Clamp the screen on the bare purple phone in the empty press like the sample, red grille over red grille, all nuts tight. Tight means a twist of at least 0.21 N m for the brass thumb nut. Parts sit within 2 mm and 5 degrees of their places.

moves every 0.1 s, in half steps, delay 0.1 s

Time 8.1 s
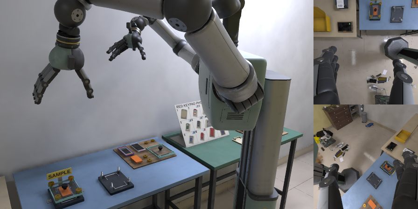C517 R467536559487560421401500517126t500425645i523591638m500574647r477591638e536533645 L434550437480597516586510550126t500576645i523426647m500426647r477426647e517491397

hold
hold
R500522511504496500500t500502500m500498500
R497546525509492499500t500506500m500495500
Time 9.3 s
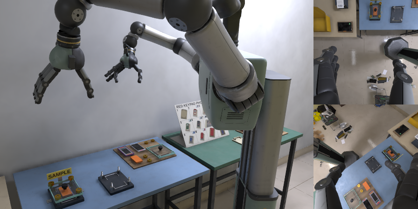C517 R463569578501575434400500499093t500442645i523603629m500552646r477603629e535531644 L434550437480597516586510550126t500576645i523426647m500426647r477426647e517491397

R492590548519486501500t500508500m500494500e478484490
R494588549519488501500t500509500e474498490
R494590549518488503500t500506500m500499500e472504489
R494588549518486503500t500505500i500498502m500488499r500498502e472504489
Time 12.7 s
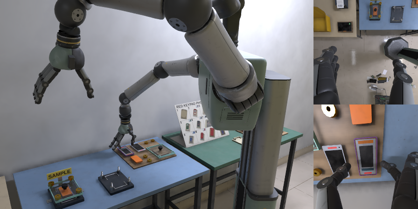C517 R452685638500600500417500445070t500455645i523598633m500543647r477598633e509563630 L434550437480597516586510550126t500576645i523426647m500426647r477426647e517491397

R495538496
R497542497
R499532497
R503516499
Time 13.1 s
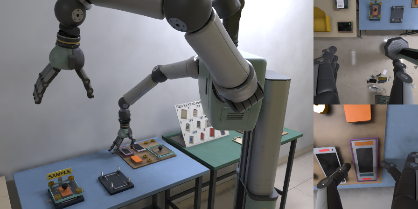C517 R451692638500600500417500445070t500455645i523598633m500543647r477598633e507568626 L434550437480597516586510550126t500576645i523426647m500426647r477426647e517491397

hold
R503496499
Rt500501500m500499500
Rt500504500m500495500
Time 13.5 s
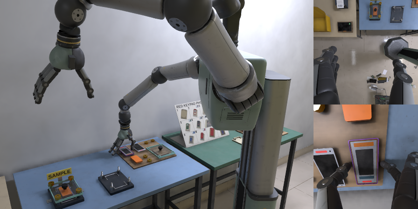C517 R451694638500600500417500445070t500455645i523598633m500543647r477598633e506570625 L434550437480597516586510550126t500576645i523426647m500426647r477426647e517491397

R501498498500502500500t500508500m500492500
Rt500511500m500489500
Rt500510500m500495500
Rt500500499m500499500
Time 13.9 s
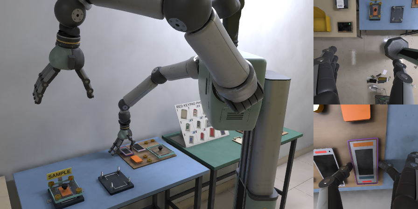C517 R451694638500600500416500446057t500461645i523598633m500536647r477598633e506570625 L434550437480597516586510550126t500576645i523426647m500426647r477426647e517491397

Rt500503499i500504496m500492498r500504496
Rt500507498i500501499m500483496r500501499
Rt500512498i500497502m500479495r500497502
Ri500495504m500481496r500495504
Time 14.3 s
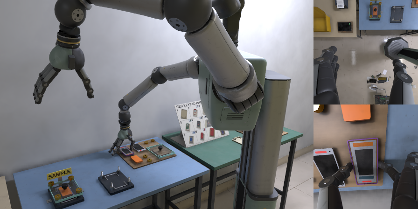C517 R451694638500600500416500446055t500461645i523597634m500534646r477597634e506570625 L434550437480597516586510550126t500576645i523426647m500426647r477426647e517491397

Rt500514498i500495503m500481496r500495503
Ri500497502r500497502
hold
R503494499
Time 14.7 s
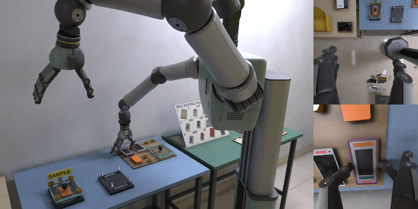C517 R451694638500600500416500446055t500462645i523588641m500534646r477588641e506570625 L434550437480597516586510550126t500576645i523426647m500426647r477426647e517491397

R503480499
R503464499
R503444499e506460517
R503432493
